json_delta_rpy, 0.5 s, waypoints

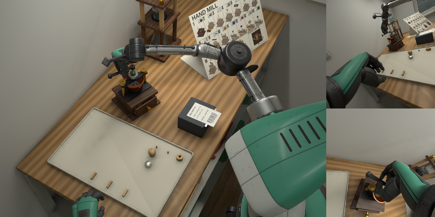R 655 -398 1052, 6 0 -100, 71 -71 4, 1, tips 17 34 107, 18 57 108, 7 44 63, -10 43 57, -22 42 51. L 564 85 968, 1 -55 -83, -41 76 -51, 16, tips 15 -32 124, 21 -62 125, 4 -62 125, -13 -63 122, -28 -65 109. Base. Camera 256 473 2004, 16 -61 -78, -97 -25 -1

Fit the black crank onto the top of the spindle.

{"right": {"position": {"x": -0.1, "y": -0.2, "z": -8.4}, "thumb": {"thumb_x": 1.0, "thumb_y": 10.4, "thumb_z": -5.5}, "index": {"index_x": 2.0, "index_y": -9.5, "index_z": -5.6}, "middle": {"middle_x": 0.0, "middle_y": 0.0, "middle_z": -0.1}, "ring": {"ring_x": -0.1, "ring_y": 0.2, "ring_z": -0.1}, "little": {"little_x": 0.5, "little_y": -0.3, "little_z": 0.4}}, "left": {"position": {"x": 0.0, "y": 0.1, "z": 0.0}, "thumb": {"thumb_x": 0.1, "thumb_y": 0.2, "thumb_z": 0.0}, "index": {"index_x": 0.0, "index_y": -0.1, "index_z": -0.2}, "middle": {"middle_x": 0.0, "middle_y": -0.5, "middle_z": -0.3}, "ring": {"ring_x": 0.0, "ring_y": -0.5, "ring_z": 0.0}, "little": {"little_x": 0.0, "little_y": 0.8, "little_z": 0.0}}}
